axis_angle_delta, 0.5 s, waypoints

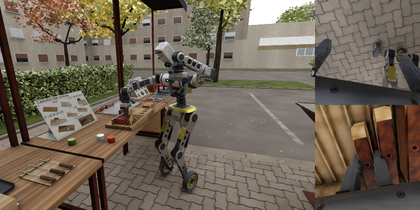R 543 -79 65, 0 1 -100, 85 53 1, 19. L 464 419 323, 0 0 -100, 0 -100 0, 110. Base. Camera 1239 1117 518, -64 -73 -26, -75 66 -1

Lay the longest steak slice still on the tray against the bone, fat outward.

right position: 0.0 -0.1 1.9; rotation: -0.04 0.09 -1.00 0.5; gripper: 3.4
left position: 0.0 0.0 0.0
base: 0.0 0.0 0.0
